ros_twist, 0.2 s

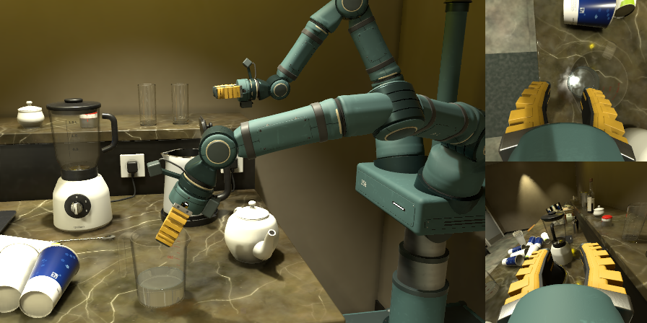R 614 -299 386, 100 -1 -7, -1 -100 0, 42. L 794 317 180, 49 -11 -87, -22 -98 0, 46. Camera 810 1168 533, -18 -95 -25, -98 18 1

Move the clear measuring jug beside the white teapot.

right_twist: {linear: {x: 0.000, y: 0.000, z: 0.000}, angular: {x: 0.00, y: 0.00, z: 0.00}}
right_gripper: {position: 0.040}
left_twist: {linear: {x: 0.064, y: -0.030, z: -0.114}, angular: {x: 0.00, y: 0.00, z: -0.05}}
left_gripper: {position: 0.045}
